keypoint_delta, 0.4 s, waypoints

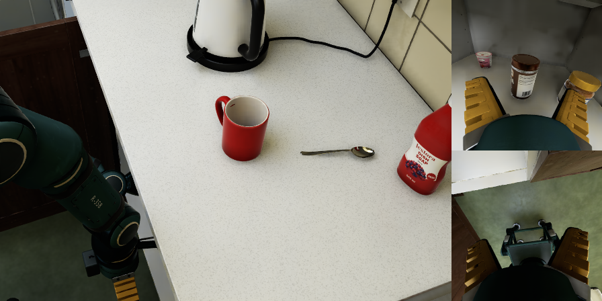R -127 912 461, 0 100 0, 36 0 -93, 87. L -11 1022 808, 93 10 36, 36 0 -93, 87. Camera 1143, 5 76 65, 100 -7 0

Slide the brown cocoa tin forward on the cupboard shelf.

R500500500 L613529546499510505495510503
